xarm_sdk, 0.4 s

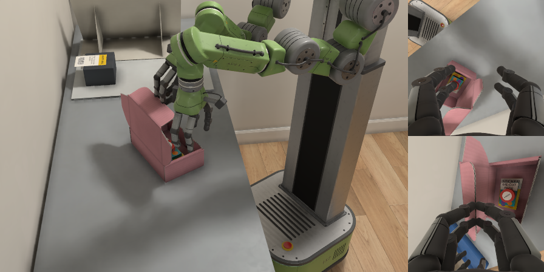R 563 -68 219, 64 -1 -77, -77 1 -64, 0, tips 18 -6 146, 18 5 146, -18 5 148, -18 -6 147. L 587 117 213, 0 1 -100, 87 48 0, 76, tips 18 46 147, 18 -46 147, -18 -46 147, -18 46 147. Base. Camera 1112 910 987, -45 -63 -63, -82 58 0
right.set_servo_cartesian([563.1, -67.7, 218.9, -140.4, -0.1, -90.8])
right.set_gripper_position(0)
right.move_thumb(18.4, -6.2, 146.4)
right.move_index(18.4, 5.5, 146.2)
right.move_middle(-18.4, 5.2, 147.9)
right.move_ring(-18.4, -6.0, 147.2)
left.set_servo_cartesian([586.9, 116.9, 212.7, 179.9, -0.4, 119.0])
left.set_gripper_position(514)
left.move_thumb(18.4, 46.1, 147.1)
left.move_index(18.4, -46.1, 146.9)
left.move_middle(-18.4, -45.7, 146.9)
left.move_ring(-18.4, 45.7, 147.0)
base.move(0.0, 0.0, 0.0)

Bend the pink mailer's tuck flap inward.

right.set_servo_cartesian([590.6, -80.2, 274.0, -160.8, 1.4, -90.3])
right.move_thumb(18.4, -2.2, 144.4)
right.move_index(18.4, -0.5, 143.2)
right.move_middle(-18.4, -4.7, 142.6)
right.move_ring(-18.4, 3.7, 143.2)
left.set_servo_cartesian([589.1, 117.7, 211.5, 180.0, -0.5, 119.0])
left.set_gripper_position(413)
left.move_thumb(18.4, 43.3, 146.9)
left.move_index(18.4, -41.5, 146.9)
left.move_middle(-18.4, -41.6, 147.0)
left.move_ring(-18.4, 41.0, 147.0)
base.move(0.0, 0.1, 0.0)
